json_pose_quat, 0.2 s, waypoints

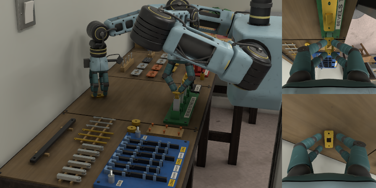R 590 -32 27, 0 0 -100, -50 86 0, 35, tips 18 -26 131, 19 26 131, -19 25 131, -19 -26 131. L 280 79 112, 1 28 -96, -100 2 0, 8, tips 19 12 129, 19 -12 129, -19 -11 130, -19 13 129. Base. Camera 90 1297 573, 23 -90 -37, -97 -26 2
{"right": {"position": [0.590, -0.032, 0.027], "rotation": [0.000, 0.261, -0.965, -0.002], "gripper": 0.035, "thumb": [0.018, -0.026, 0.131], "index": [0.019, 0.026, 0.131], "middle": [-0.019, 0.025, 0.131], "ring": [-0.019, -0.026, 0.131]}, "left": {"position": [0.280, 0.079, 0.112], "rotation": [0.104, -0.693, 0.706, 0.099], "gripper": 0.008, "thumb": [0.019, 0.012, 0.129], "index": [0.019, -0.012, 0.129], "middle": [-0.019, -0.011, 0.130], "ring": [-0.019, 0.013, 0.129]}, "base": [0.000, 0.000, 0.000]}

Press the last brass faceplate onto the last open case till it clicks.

{"right": {"position": [0.590, -0.032, 0.016], "rotation": [-0.001, 0.262, -0.965, -0.002], "gripper": 0.028, "thumb": [0.018, -0.019, 0.131], "index": [0.019, 0.020, 0.131], "middle": [-0.019, 0.018, 0.131], "ring": [-0.019, -0.019, 0.131]}, "left": {"position": [0.281, 0.081, 0.110], "rotation": [0.104, -0.693, 0.706, 0.098], "gripper": 0.000, "thumb": [0.019, 0.006, 0.127], "index": [0.019, 0.000, 0.124], "middle": [-0.019, 0.001, 0.124], "ring": [-0.019, 0.001, 0.124]}}
